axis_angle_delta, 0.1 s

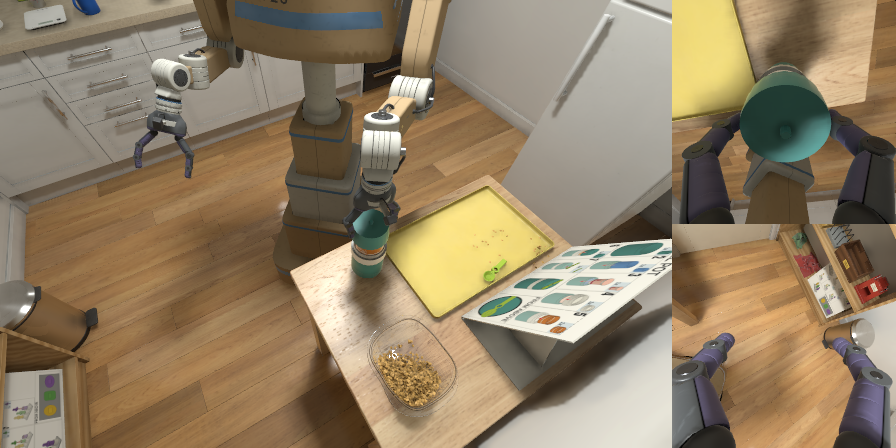R 380 -340 208, 61 -13 -78, 19 -93 31, 106, tips 0 -62 146, 0 61 147. L 440 235 190, 0 0 -100, 56 -83 0, 81, tips 0 50 146, 0 -47 147. Base. Camera 871 262 805, -56 -15 -82, -23 97 -2

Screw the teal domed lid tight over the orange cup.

right position: 0.0 0.0 0.0; gripper: 10.6; thumb: 0.0 0.0 -0.1; index: 0.0 0.0 0.0
left position: 0.0 0.1 0.0; gripper: 6.6; thumb: 0.0 -4.1 -0.9; index: 0.0 5.5 -1.9
base: 0.0 0.0 0.0
